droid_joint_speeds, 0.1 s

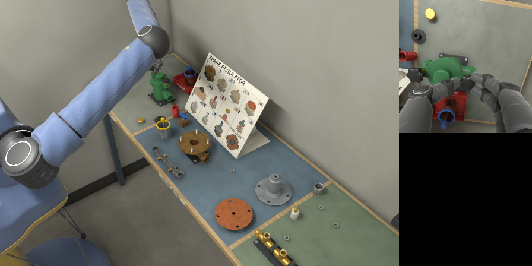R joints 111 3 -106 70 -83 24 72, 860 122 156, 0 0 -100, 10 99 0, 21, tips 0 -22 176, 15 21 177, -15 22 177. Torso joints 566. Base. Camera -140 -1196 1233, 51 52 -68, 70 -72 -2

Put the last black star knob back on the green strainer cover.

[0.01, 0.02, 0.02, 0.04, -0.01, -0.03, 1.81, 0.96, 0.000, 0.000, 0.000, 0.000, 0.000, 0.000, 0.000, 0.000, 0.000, -0.010, 0.000, 0.000, 0.00]
